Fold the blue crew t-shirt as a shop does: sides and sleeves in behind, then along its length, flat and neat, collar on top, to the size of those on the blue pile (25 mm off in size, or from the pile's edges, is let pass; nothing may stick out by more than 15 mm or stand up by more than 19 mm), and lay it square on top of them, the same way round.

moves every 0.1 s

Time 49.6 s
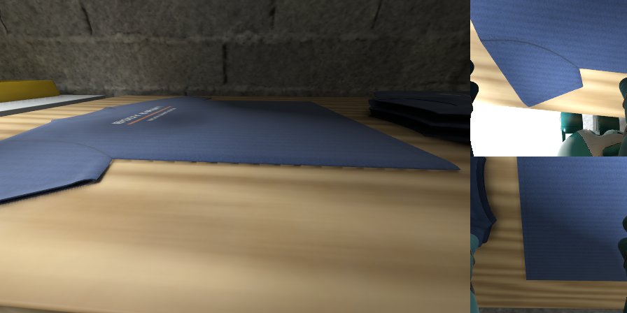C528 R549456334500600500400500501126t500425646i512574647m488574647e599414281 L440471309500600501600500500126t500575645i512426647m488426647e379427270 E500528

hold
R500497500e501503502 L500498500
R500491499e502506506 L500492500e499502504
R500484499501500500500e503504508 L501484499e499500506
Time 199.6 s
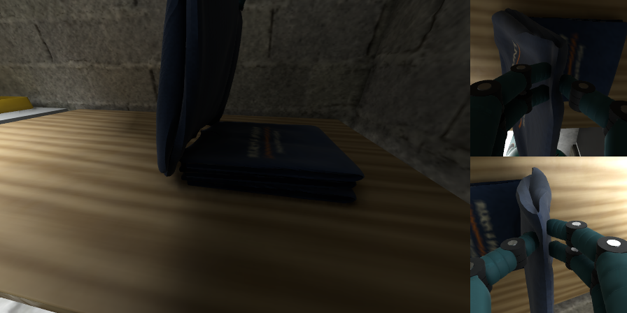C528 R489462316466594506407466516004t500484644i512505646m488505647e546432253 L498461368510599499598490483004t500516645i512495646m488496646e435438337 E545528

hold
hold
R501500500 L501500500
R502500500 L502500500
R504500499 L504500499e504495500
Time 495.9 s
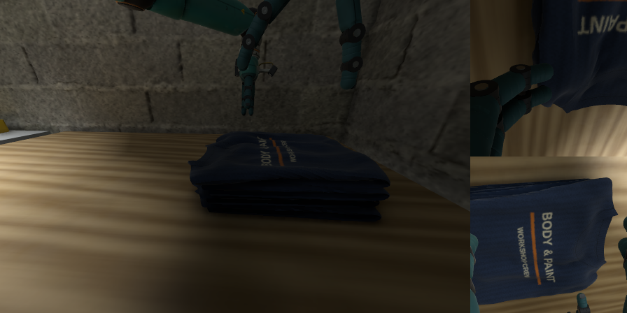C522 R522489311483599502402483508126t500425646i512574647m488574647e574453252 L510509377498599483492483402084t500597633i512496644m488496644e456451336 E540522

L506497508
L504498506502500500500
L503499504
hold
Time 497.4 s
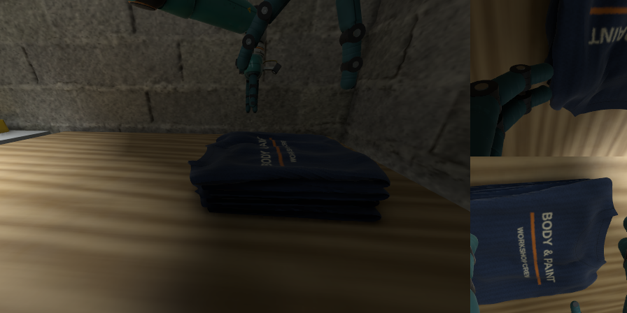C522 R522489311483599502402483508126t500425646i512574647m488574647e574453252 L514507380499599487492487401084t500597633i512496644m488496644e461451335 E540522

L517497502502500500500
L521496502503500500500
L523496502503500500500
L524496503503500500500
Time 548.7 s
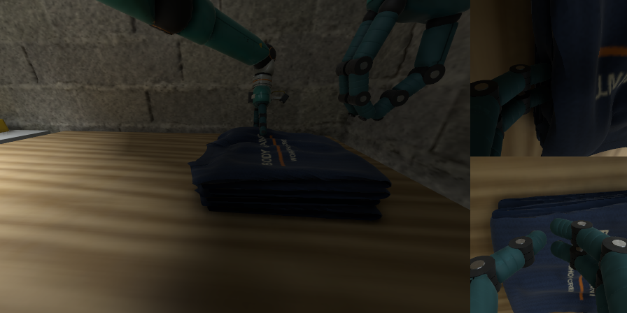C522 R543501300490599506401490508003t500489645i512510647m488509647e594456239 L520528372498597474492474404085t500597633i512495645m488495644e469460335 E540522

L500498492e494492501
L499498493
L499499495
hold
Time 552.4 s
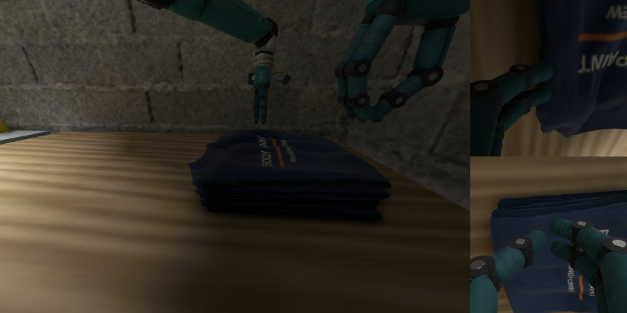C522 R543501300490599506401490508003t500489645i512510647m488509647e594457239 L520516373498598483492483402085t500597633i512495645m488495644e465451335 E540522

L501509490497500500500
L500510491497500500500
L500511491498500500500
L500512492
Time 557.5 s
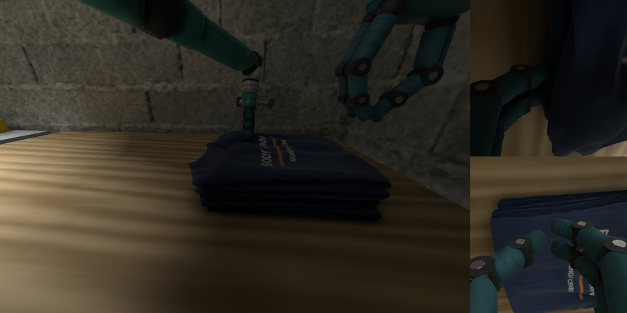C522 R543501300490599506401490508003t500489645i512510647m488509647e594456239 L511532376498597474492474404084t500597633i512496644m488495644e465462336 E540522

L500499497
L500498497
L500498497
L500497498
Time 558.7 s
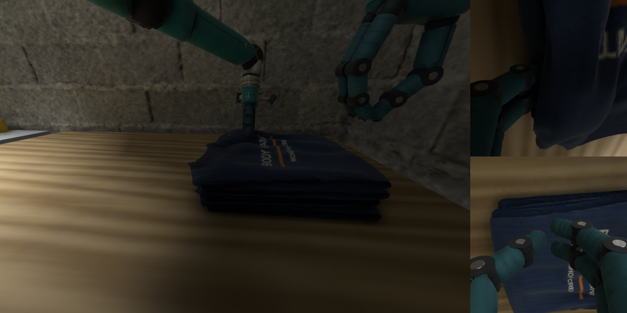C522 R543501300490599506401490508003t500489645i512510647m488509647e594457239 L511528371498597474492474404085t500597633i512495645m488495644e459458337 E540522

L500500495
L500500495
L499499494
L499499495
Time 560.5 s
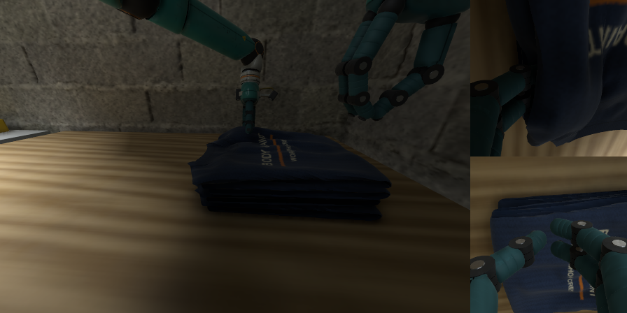C522 R543501300490599506401490508003t500489645i512510647m488509647e594456239 L510526368498597474492474404085t500597633i512495645m488495644e456454337 E540522

L502494510
L501495513
L501495514501500500500
L501495514502500500500
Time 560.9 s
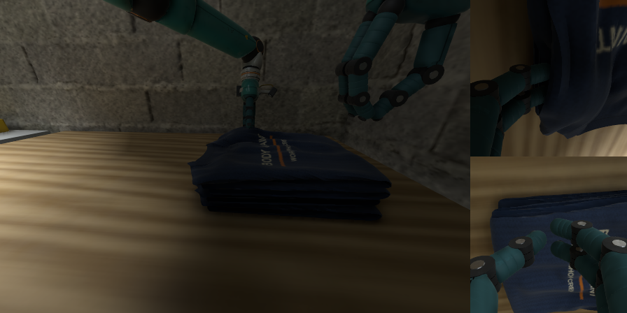C522 R543501300490599506401490508003t500489645i512510647m488509647e594456239 L511523374498597475492475404084t500597633i512495645m488495644e460455336 E540522

L501494514504500500500
L501494511504500500500
L501493509504500500500
L501492507503500500500
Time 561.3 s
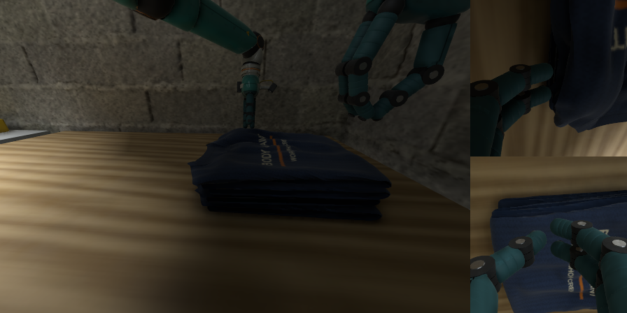C522 R543501300490599506401490508003t500489645i512510647m488509647e594456239 L511520379498598480492480402084t500597633i512495645m488495644e463455336 E540522

L502490506503500500500
L504489505503500500500
L504489504503500500500
L504490503503500500500
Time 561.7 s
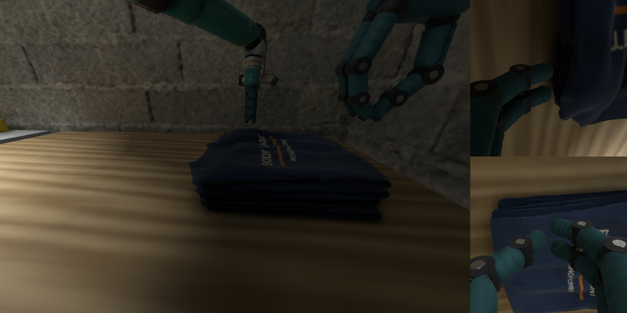C522 R543501300490599506401490508003t500489645i512510647m488509647e594456239 L513516381498599484492484402084t500597633i512495645m488495644e464453335 E540522

L504490502503500499500
L503490501
L503492500502500500500
L502495500
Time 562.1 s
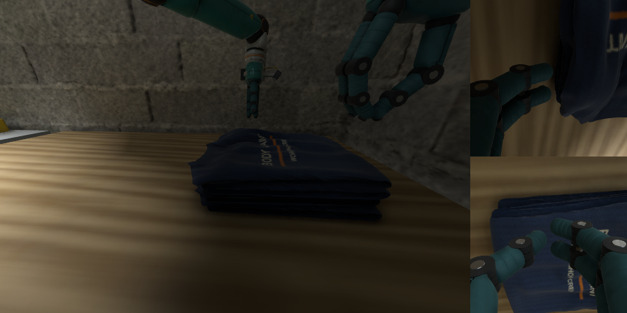C522 R543501300490599506401490508003t500489645i512510647m488509647e594456239 L514512381499599487492487401084t500597633i512495645m488495644e464450335 E540522

L501496500
hold
hold
hold
L500501500
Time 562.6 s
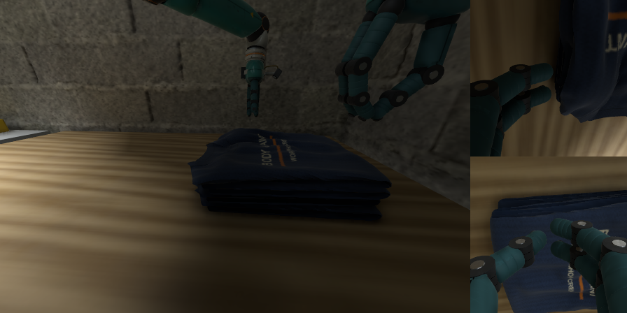C522 R543501300490599506401490508003t500489645i512510647m488509647e594456239 L514511381499599488492488401084t500597633i512495645m488495644e464450335 E540522

L499503499
L497504498499500500500
L496506497498500500500
L496508495497500500500
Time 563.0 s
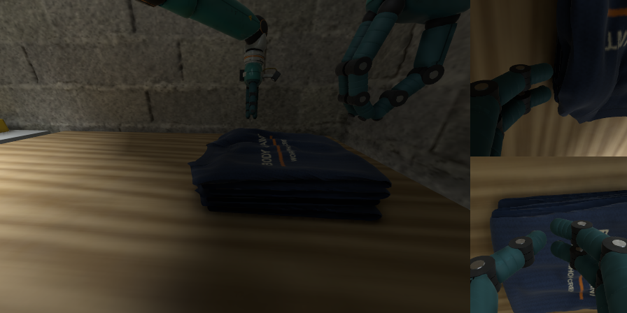C522 R543501300490599506401490508003t500489645i512510647m488509647e594456239 L513513380499599486492486401084t500597633i512495645m488495644e463450335 E540522

L495509495497500500500
L495510494497500500500
L495512494496500500500
L496513493496500501500
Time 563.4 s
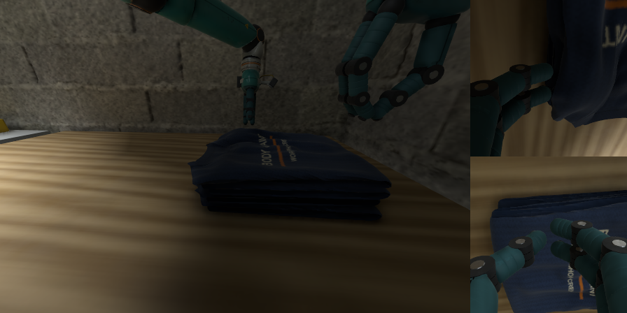C522 R543501300490599506401490508003t500489645i512510647m488509647e594456239 L511518378498598481492480402084t500597633i512495645m488495644e461452336 E540522

L497513493496500501500
L499512493497500500500
L499512493497500500500
L499512493497500500500
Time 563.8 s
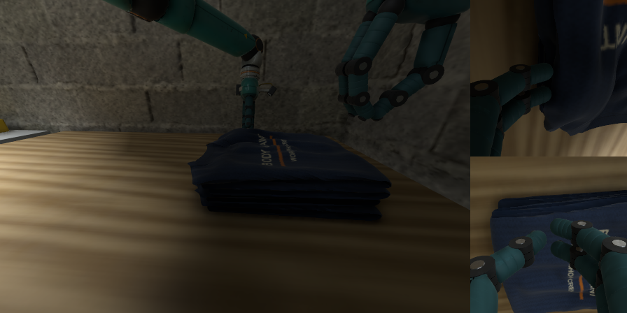C522 R543501300490599506401490508003t500489645i512510647m488509647e594456239 L510523374498597476492476403084t500597633i512495645m488495644e460455336 E540522

L500512494498500500500
L500511495499500500500
L499510495
L499507496
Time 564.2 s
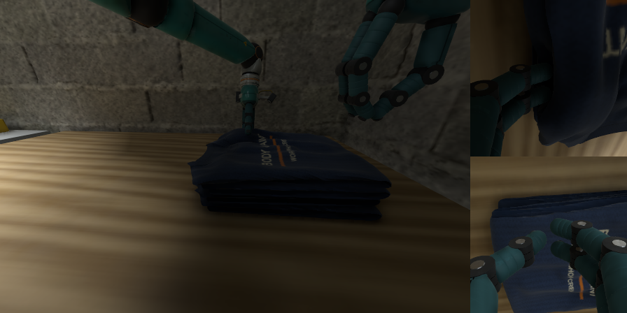C522 R543501300490599506401490508003t500489645i512510647m488509647e594456239 L510528372497597474492474404084t500597633i512495645m488495644e459457337 E540522

L500504497
hold
hold
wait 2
L500498501
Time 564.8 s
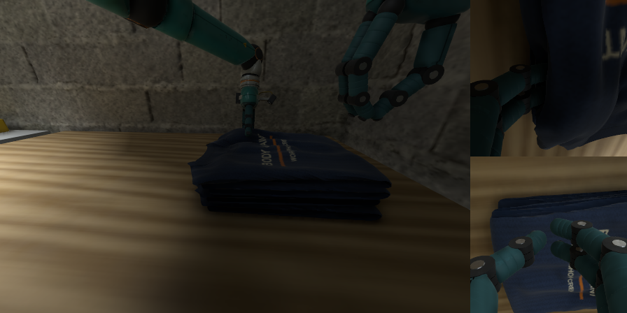C522 R543501300490599506401490508003t500489645i512510647m488509647e594456239 L510528371498597474492474404084t500597633i512495645m488495644e458457337 E540522

L500496501
L500493502
L500491503
L501490505
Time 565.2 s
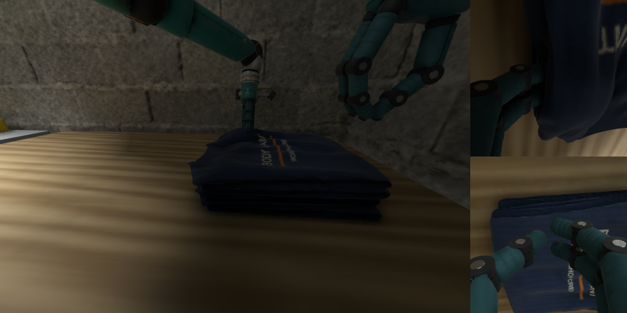C522 R543501300490599506401490508003t500489645i512510647m488509647e594456239 L510525373498597475492474404084t500597633i512495645m488495644e459457337 E540522

L501490506501500500500
L500489506503500500500
L500489504503500500500
L500489501502500500500e498490499
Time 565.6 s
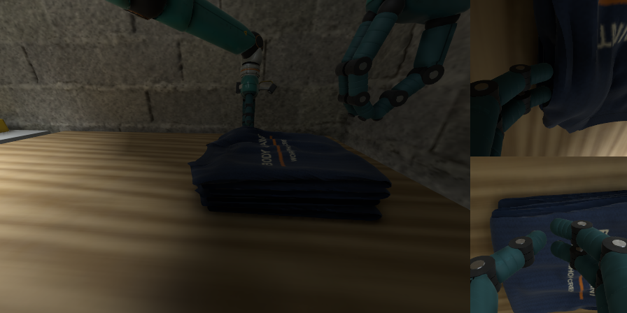C522 R543501300490599506401490508003t500489645i512510647m488509647e594456239 L510521375498597477492477403084t500597633i512495645m488495644e459454336 E540522

L500489498e498490499
L500489496501500500500
L500491495
L499494496
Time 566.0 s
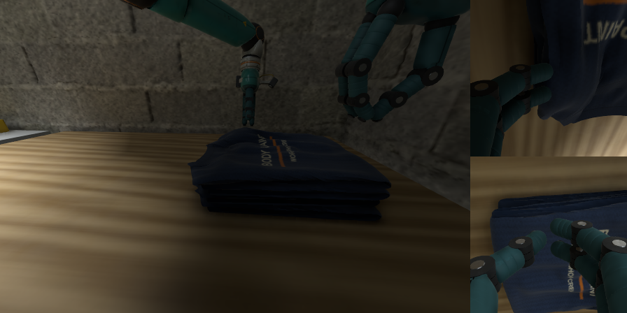C522 R543501300490599506401490508003t500489645i512510647m488509647e594457239 L510517373498598479492479403084t500597633i512495645m488495644e457451336 E540522

L500495497
hold
L500499499
hold
hold
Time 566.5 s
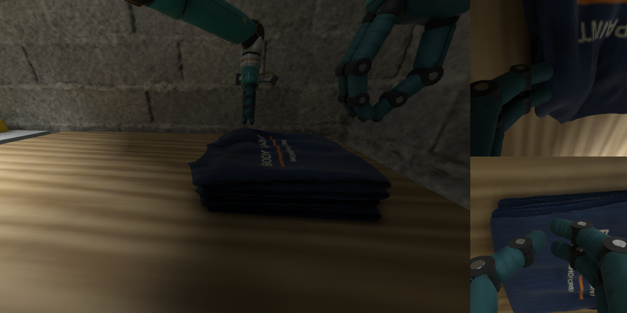C522 R543501300490599506401490508003t500489645i512510647m488509647e594457239 L510515372498598479492479403084t500597633i512495645m488495644e456450336 E540522

L499500499
L499500496
L498500494
L497501492
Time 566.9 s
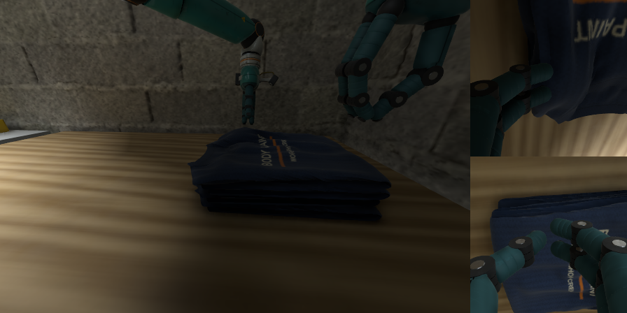C522 R543501300490599506401490508003t500489645i512510647m488509647e594456239 L510515371498598479492479403084t500597633i512495645m488495644e454449336 E540522

L497502493
L498503495
L499507498
L500512499
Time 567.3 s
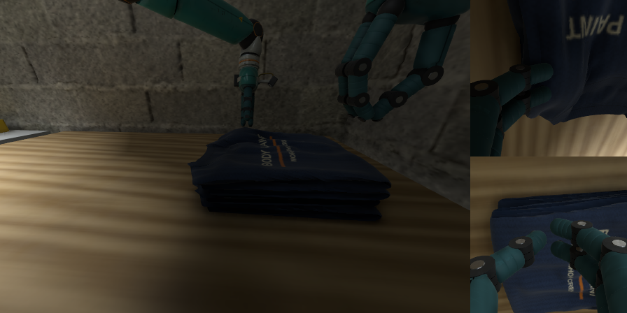C522 R543501300490599506401490508003t500489645i512510647m488509647e594456239 L509517369498598479492479403085t500597633i512495645m488495644e452449336 E540522

L500514500
L500513501
L500512502
L500511502
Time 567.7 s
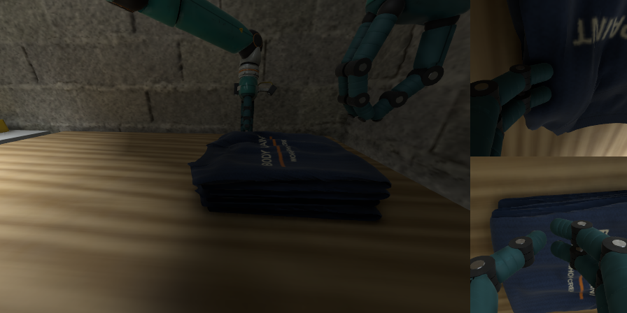C522 R543501300490599506401490508003t500489645i512510647m488509647e594457239 L509523369498598479492479403084t500597633i512496645m488495644e453452336 E540522

L500510502
L500508501
L500506501
L500504501
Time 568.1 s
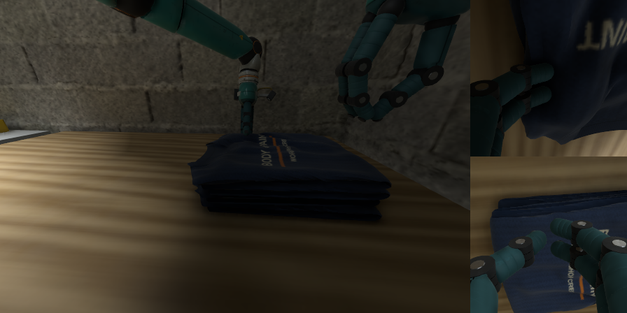C522 R543501300490599506401490508003t500489645i512510647m488509647e594456239 L509526370498598479492479403084t500597633i512496644m488496644e453454337 E540522

hold
hold
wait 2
L500498500
L500495500
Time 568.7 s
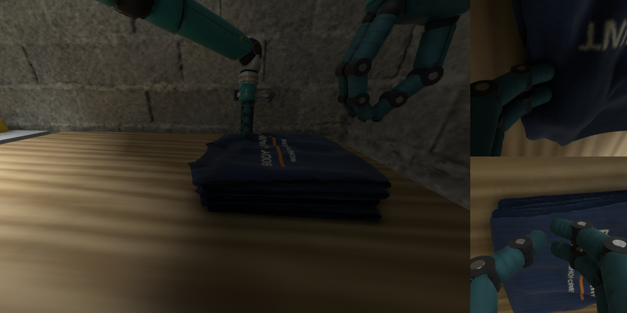C522 R543501300490599506401490508003t500489645i512510647m488509647e594457239 L509526370498598479492479403084t500597633i512497644m488496644e454454337 E540522

L501491500
L501487501
L501484502501500500500
L502483504502500499500
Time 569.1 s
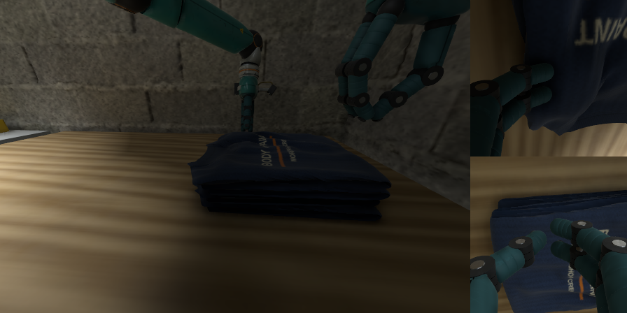C522 R543501300490599506401490508003t500489645i512510647m488509647e594456239 L509521370498598479492479402084t500597633i512496644m488496644e453452336 E540522

L505483507502500499500
L507484510503500500500
L509487511503500500500
L510489511503500500500
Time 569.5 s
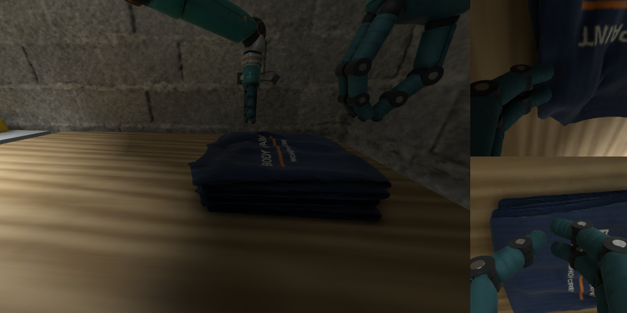C522 R543501300490599506401490508003t500489645i512510647m488509647e594456239 L511515373499599483492483402084t500597633i512496644m488496644e457450336 E540522

L509490511503500500500
L510492510503500500500
L510494509503500500500
L509496508503500500500
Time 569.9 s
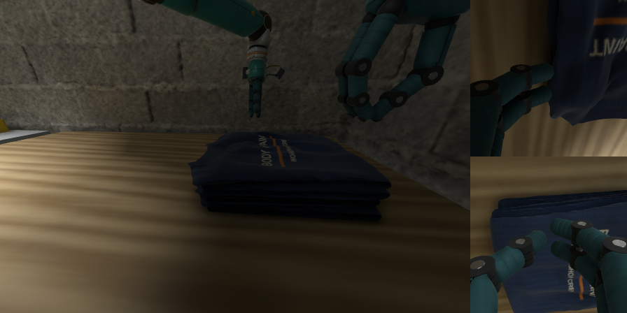C522 R543501300490599506401490508003t500489645i512510647m488509647e594456239 L516511378499599487492487401084t500597633i512496644m488496644e463449335 E540522

L506497506
L504498505501500500500
hold
hold
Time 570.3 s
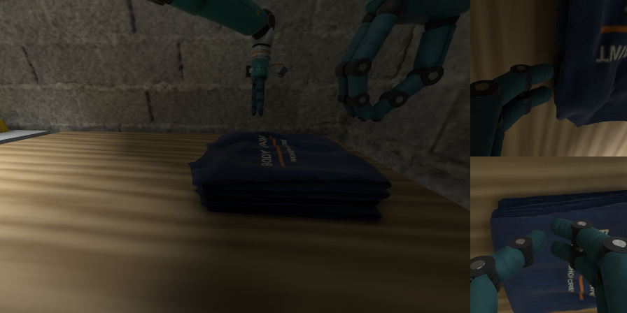C522 R543501300490599506401490508003t500489645i512510647m488509647e594456239 L518510380499599489492489401084t500597633i512496644m488496644e467450334 E540522

hold
L500500496
L499500491
L498500486e485490501
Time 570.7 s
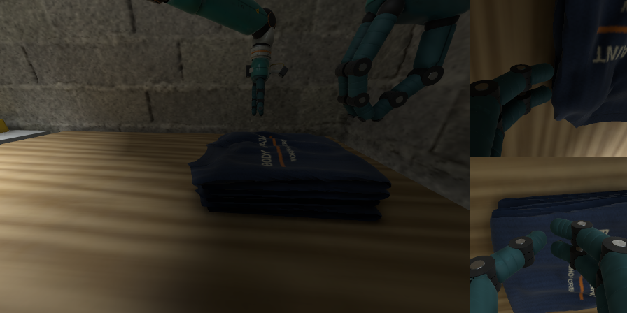C522 R543501300490599506401490508003t500489645i512510647m488509647e594456239 L518510379499599489492489401084t500597633i512496644m488496644e464449335 E540522

L499500482
L499500480
L499501481
L499500485
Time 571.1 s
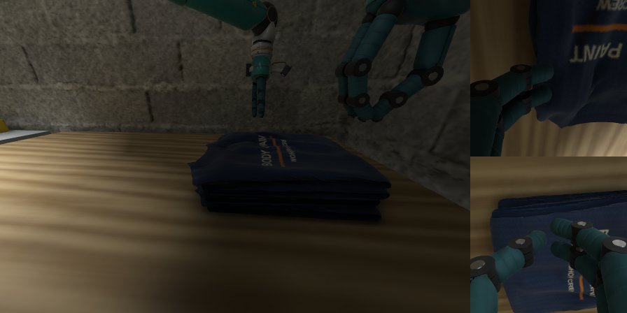C522 R543501300490599506401490508003t500489645i512510647m488509647e594457239 L518510372499599490492490401084t500597633i512496644m488496644e457445335 E540522

L499500490
L499500495
hold
hold
hold
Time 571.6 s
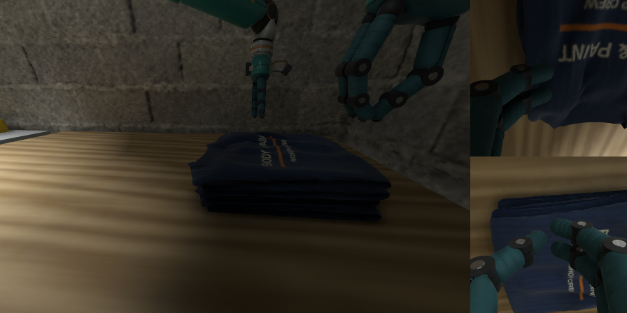C522 R543501300490599506401490508003t500489645i512510647m488509647e594457239 L517510368499599489492489401084t500597633i512496644m488496644e455444335 E540522

R499500500500499500500 Lt500472513i500484503m500484503
R499500501 L500500501500499500500t500466513i500484502
R498500502500498499500 L499500501500497500500
R498501502500497498500 L499500501500496500500t500481502
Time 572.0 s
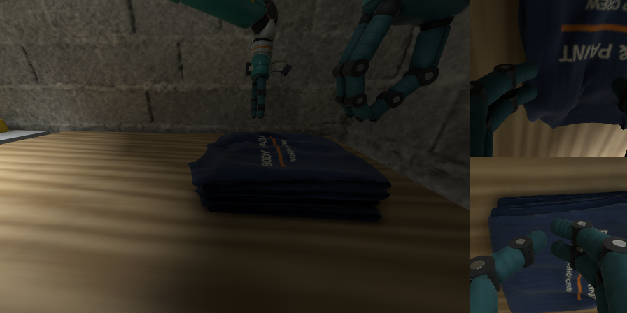C522 R543501301491599506401490507003t500489645i512510647m488509647e593456239 L517510368499599489494489401068t500568645i512482646m488482647e455444335 E540522

R497501503501495497500 L498500502501494500500t500484500
R496501504501494497500 L498499503501493500500t500482500
R495501505501494496500 L498499503501492500500t500482500
R495501506501493495500 L498499504501491500500t500484500
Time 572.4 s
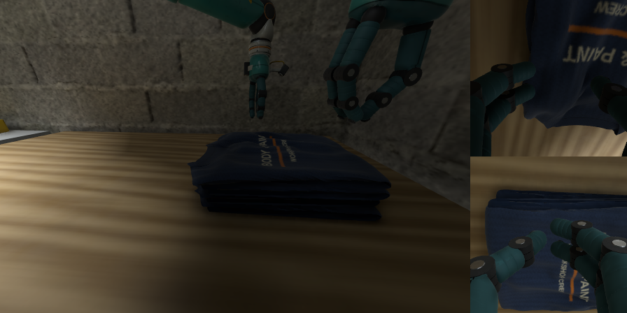C522 R541502303496600507400496497003t500489645i512510647m488509647e590456242 L516510369500600491506491401048t500545646i512480646m488480647e454444335 E540522

R494501507501492495500 L498499504501490500500t500488500
R493502507501491495500 L497499504500489500500t500488500
R493502508501490494500 L497500504500488500500t500488500
R493502508502489493500 L497500504501488501500t500488500
